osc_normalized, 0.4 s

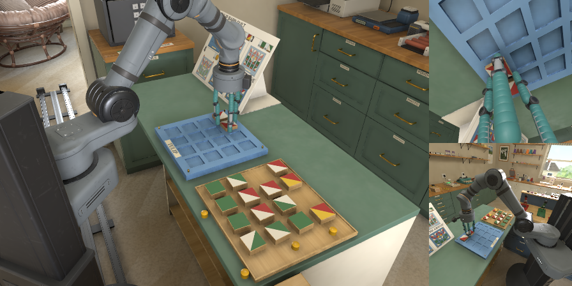R 536 -250 38, 0 0 -100, -88 47 0, 54. Base. Camera -411 -568 671, 76 29 -58, 36 -93 0

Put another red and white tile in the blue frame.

[0.000, 0.000, -0.005, 0.000, 0.000, 0.000, -0.07, 0.000, 0.000, 0.000]
